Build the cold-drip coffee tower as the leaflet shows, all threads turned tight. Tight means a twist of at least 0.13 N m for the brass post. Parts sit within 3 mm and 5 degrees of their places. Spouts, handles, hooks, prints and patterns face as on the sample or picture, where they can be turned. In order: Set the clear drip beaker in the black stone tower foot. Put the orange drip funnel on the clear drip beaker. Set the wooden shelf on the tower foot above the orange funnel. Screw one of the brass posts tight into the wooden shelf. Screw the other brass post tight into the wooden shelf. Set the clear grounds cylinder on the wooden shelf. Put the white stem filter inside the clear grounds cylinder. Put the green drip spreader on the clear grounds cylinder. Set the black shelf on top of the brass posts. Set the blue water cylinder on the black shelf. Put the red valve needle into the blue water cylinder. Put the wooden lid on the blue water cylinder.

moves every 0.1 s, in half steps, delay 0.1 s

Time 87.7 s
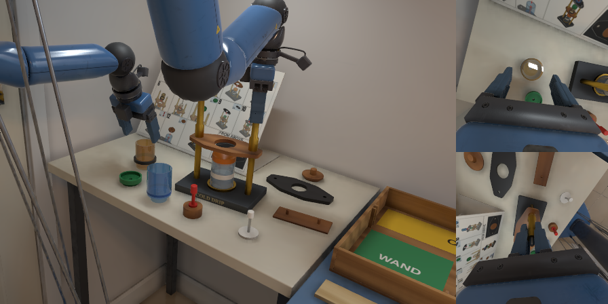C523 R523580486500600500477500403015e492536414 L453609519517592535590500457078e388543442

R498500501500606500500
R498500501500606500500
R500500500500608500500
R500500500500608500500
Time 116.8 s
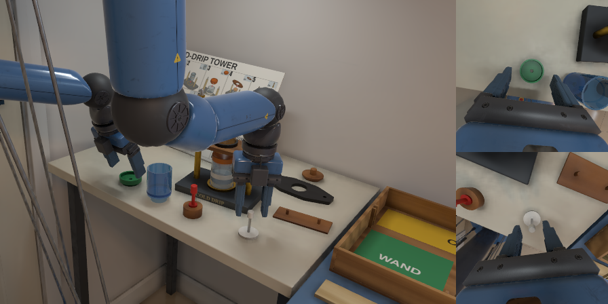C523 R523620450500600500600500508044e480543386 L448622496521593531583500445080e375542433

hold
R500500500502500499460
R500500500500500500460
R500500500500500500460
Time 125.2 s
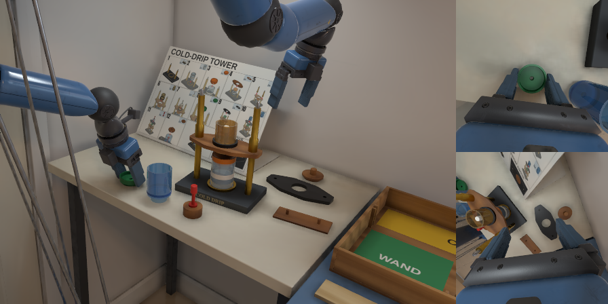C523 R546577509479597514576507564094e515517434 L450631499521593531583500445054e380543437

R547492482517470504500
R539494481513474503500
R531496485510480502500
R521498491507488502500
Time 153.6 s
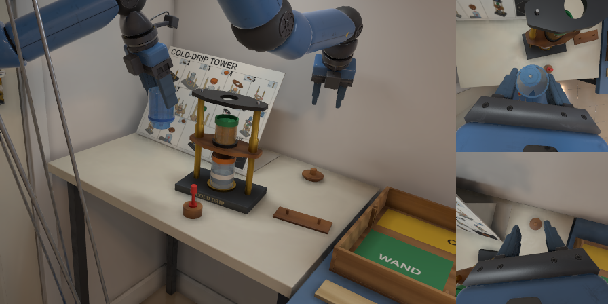C523 R570577521508588546598500481048e516519431 L473566481528593525567500425057e389543444

L568426527
L586448533
L596466535
L593478535
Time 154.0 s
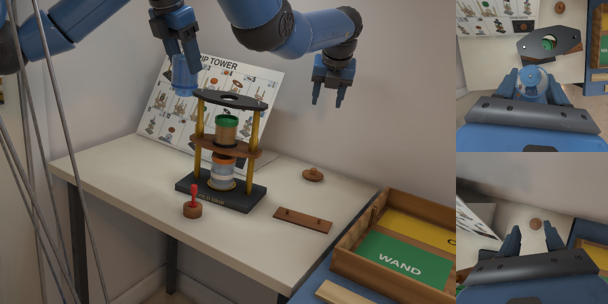C523 R570577521509588546598500481048e516519431 L488552487528593525567500425057e412540452

L588484534
L570496525
L551508518
L526518510
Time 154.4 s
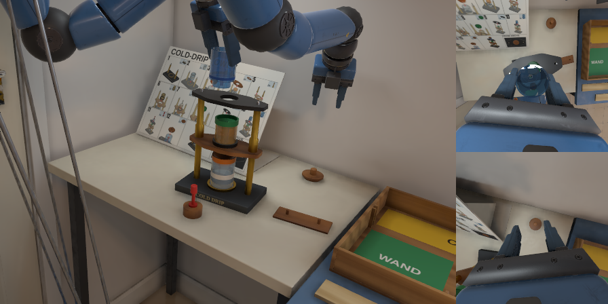C523 R570577521508588546598500481048e516519431 L506550494527593525567500425057e425535456

L508520504
L500512500
L499504498
hold
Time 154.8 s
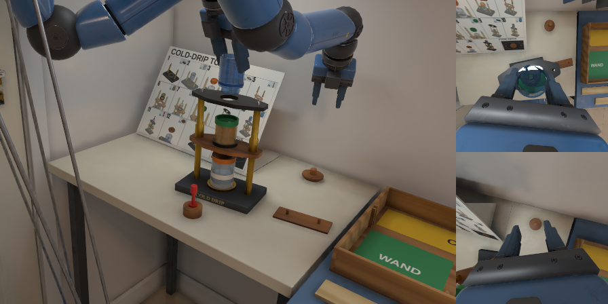C523 R570577521508588546598500481048e516519431 L508553495528593525567500425057e425535456

hold
hold
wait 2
L500506500
L498512501
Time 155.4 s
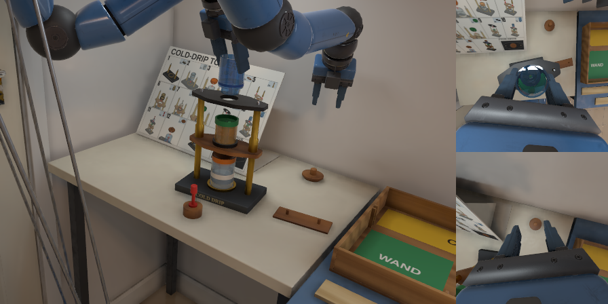C523 R570577521508588546598500481048e516519431 L508553495528593525567500425057e425535456

L497514500
L499512498
L500510500
L500508500
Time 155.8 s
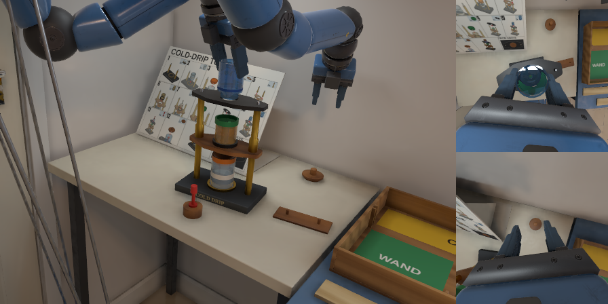C523 R570577521508588546598500481048e516519431 L508557495528593525567500425057e423536456

hold
hold
hold
hold
L500504500
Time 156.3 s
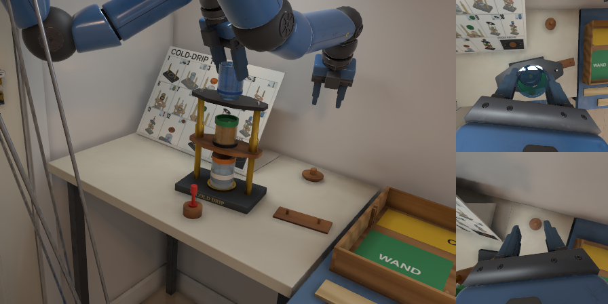C523 R570577521508588546598500481048e516519431 L508557495528593525567500425057e423536456

L500510500
L499512498
L499512498500500500515
hold
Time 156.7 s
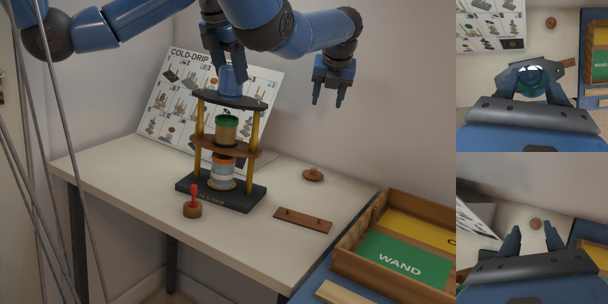C523 R570577521508588546598500481048e516519431 L508560495528593525567500425057e422536455

hold
L500500500
hold
hold
hold
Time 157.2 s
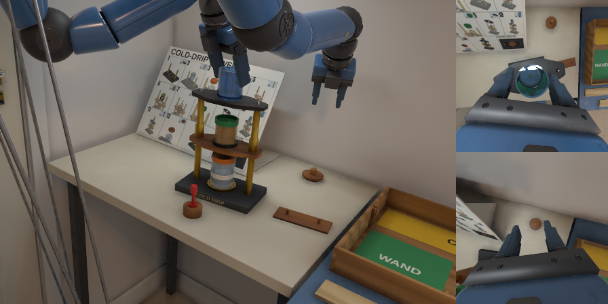C523 R570577521508588546598500481048e516519431 L508560495528593525567500425072e422536455

hold
L497490497
L492478494
L488462489
L483450486
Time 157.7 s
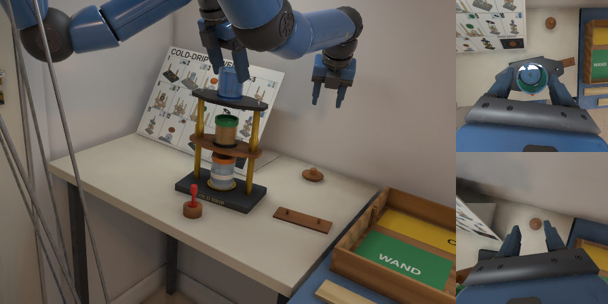C523 R570577521508588546598500481048e516519431 L507556494528593525567500425072e422536455

L483446483
L482458478498502501472
L479486471498506504500
L475516461497510505500
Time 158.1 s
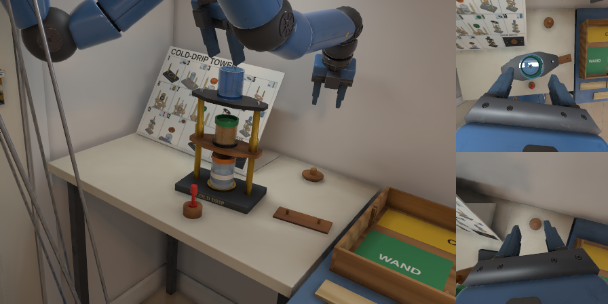C523 R570577521508588546598500481048e516519431 L502548489528593524565500424065e422536454

L471540446497514505500
L464556434496518508500
L461568431495520509500
L464576434495518507500
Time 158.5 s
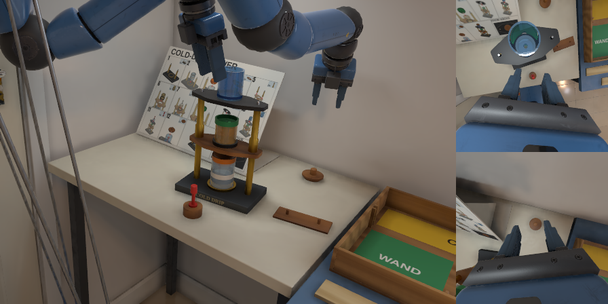C523 R570577521508588546598500481048e516519431 L495559476525595518555501416044e412540449

L471586446495516504500
L480594460495512504500
L488600476497508503500
L494604489498506501500
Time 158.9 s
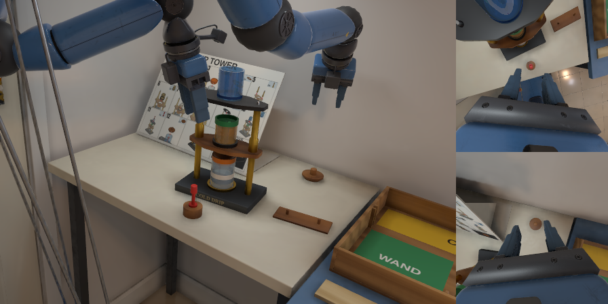C523 R570577521508588546598500481048e516519431 L491580466523596513547501412044e401543446

L497604497
L499600498
L499586498498500501500
L500568500
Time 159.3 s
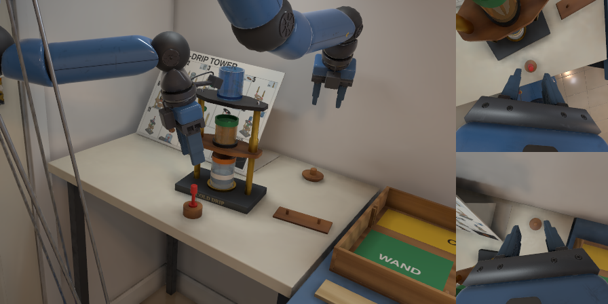C523 R570577521508588546598500481048e516519431 L490601466522597512545500411044e398543445

L501546502
L498528501
L500512500
L500502500500502500500
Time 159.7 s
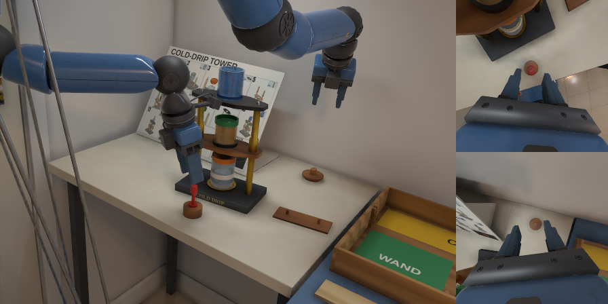C523 R570577521508588546598500481048e516519431 L490609466522597512546500411044e399543445

L500498500
hold
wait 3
L500508500
L503518500
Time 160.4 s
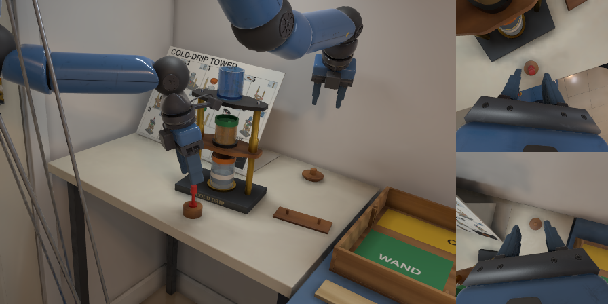C523 R570577521508588546598500481048e516519431 L490609466523597511545500411044e399543445

L507526502
L508530504
L507524502
L504516502
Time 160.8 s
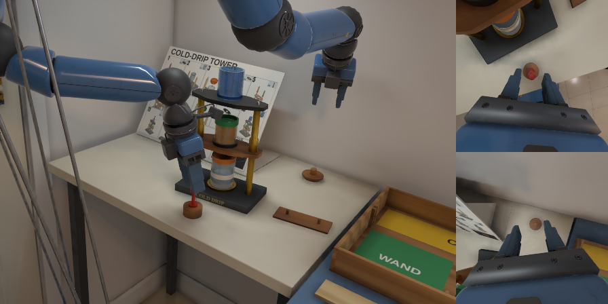C523 R570577521508588546598500481048e516519431 L492615467522597511545500411044e401543446

L501508502
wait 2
L499500498500500500460
L500500500500500500460
L500500500500500500460
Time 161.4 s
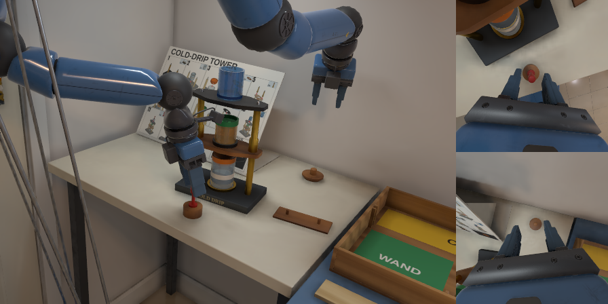C523 R570577521508588546598500481048e516519431 L492616467523597511545500411044e402542446

hold
L499500498500500500467
hold
hold
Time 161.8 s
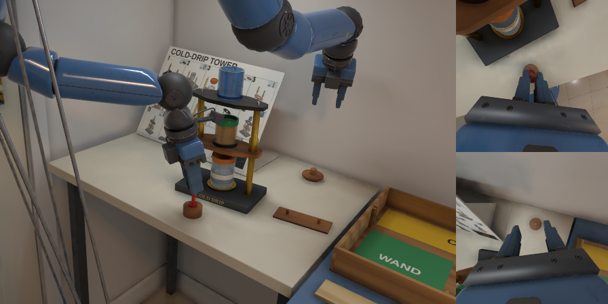C523 R570577521508588546598500481048e516519431 L492616467523597511545500411014e402543446

hold
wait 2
L500490500
L500478500
L500460500500500497500
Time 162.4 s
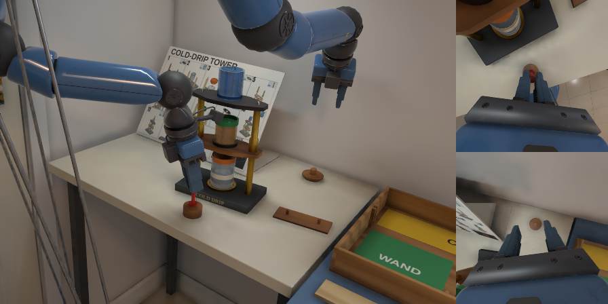C523 R570577521508588546598500481048e516519431 L492615467523597511545500411013e402543446

L500442500502500496500
L503422500502498493500
L503406500502498490500
L503400500502500490500
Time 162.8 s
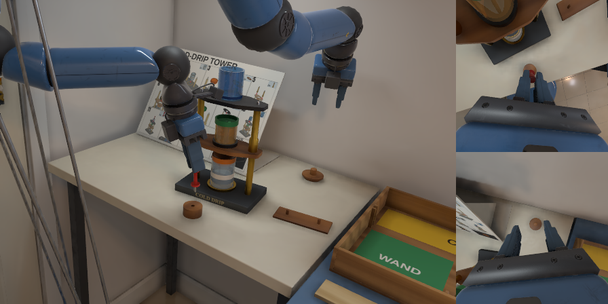C523 R570577521508588546598500481048e516519431 L492598467528595513546499411013e397543445

L503396500502500490500
L503394500502500490500
L503394500502500490500
L504394502502500490500
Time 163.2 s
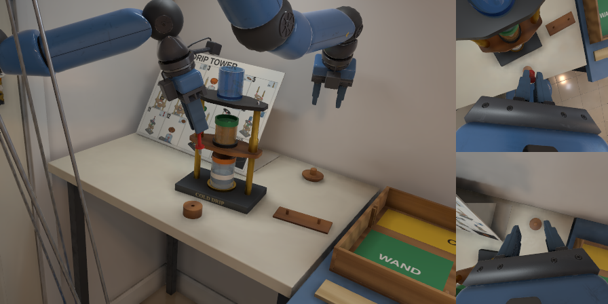C523 R570577521508588546598500481048e516519431 L493575467535592515545497411013e397543445

L504394502501500489500
L503394500503498487500
L504396502502498490500
L509400514501496492500
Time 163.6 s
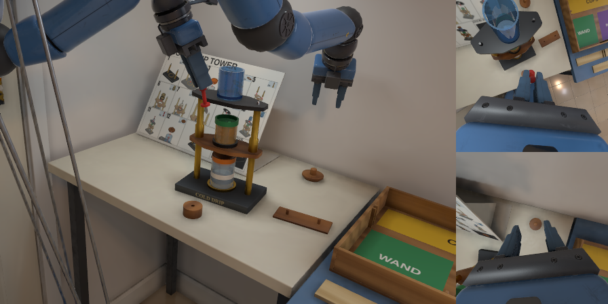C523 R570577521508588546598500481048e516519431 L493551467543589516546494411013e402542446

L514408530502492493500
L525430552500486497500
L533454574498480501500
L536478584497478503500
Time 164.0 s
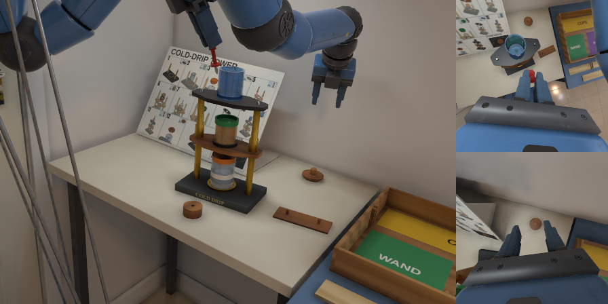C523 R570577521509588546598500481048e516519431 L497536476544588520552493415013e413540449

L535492580497478503500
L528498565500482503500
L518504544500488503500
L511518522498492507500
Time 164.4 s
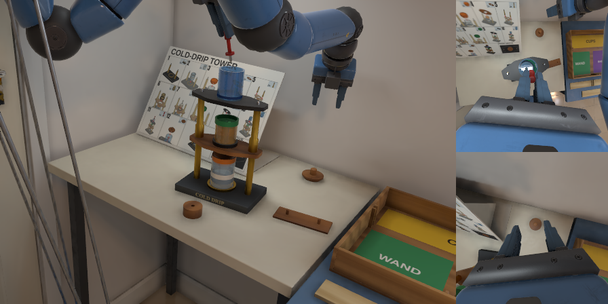C523 R570577521508588546598500481048e516519431 L505535493538589524565493424013e425535457

L505532509496496511500
L505538503494500515500
L510540502492500519500
L511542504492500519500
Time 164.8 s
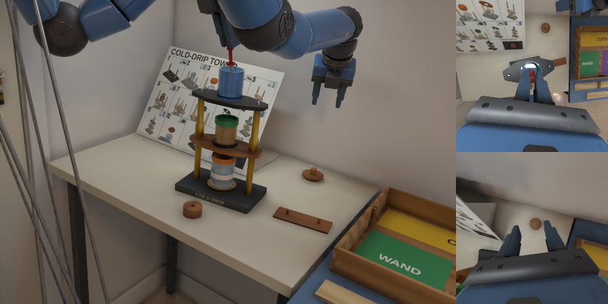C523 R570577521509588546598500481048e516519431 L506542494529593522566497425013e427534458

L508544504493500514500
L504536502496500508500
L500524500498500504500
L499510498
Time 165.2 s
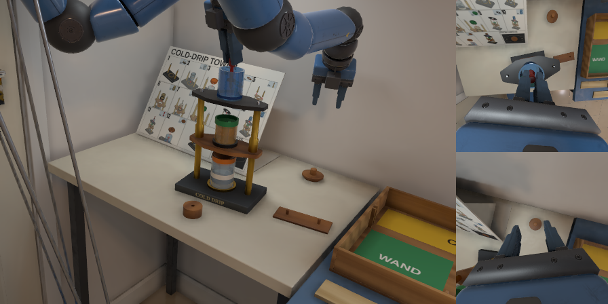C523 R570577521508588546598500481048e516519431 L508551495520597517567500426013e430532459

hold
hold
hold
hold
L500500500
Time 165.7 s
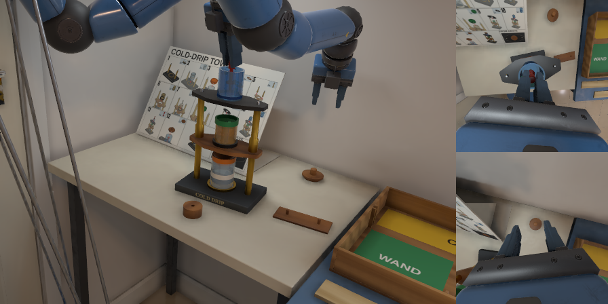C523 R570577521508588546598500481048e516519431 L508552495520597517567500426013e430532459

hold
hold
L500506500
L502512499
L502516499
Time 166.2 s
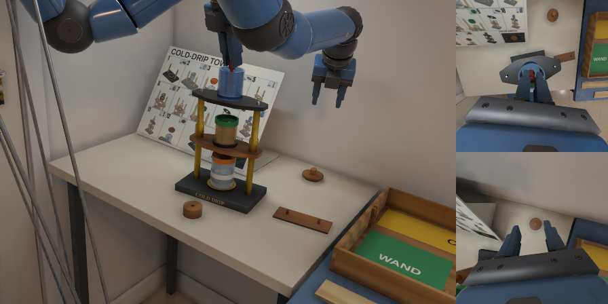C523 R570577521508588546598500481048e516519431 L508552495520597517567500426013e430532459

L500516500
L499516498
L499514498
L499516498
